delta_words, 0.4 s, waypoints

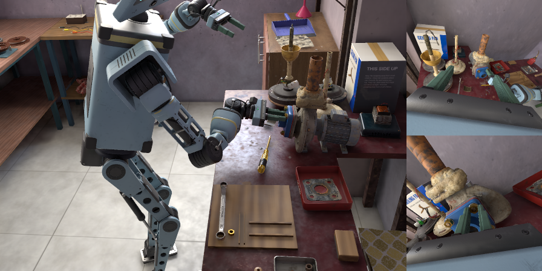R 275 865 1429, 98 15 -13, -17 27 -95, 18. L 109 592 1707, 79 38 -48, -52 0 -85, 90. Base. Camera 1773, -3 55 83, 100 6 0

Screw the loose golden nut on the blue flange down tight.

R up 1 near 1 tipaway 51 cw 8 tipright 7 close 5 L right 0 tipaway 0 B500500500
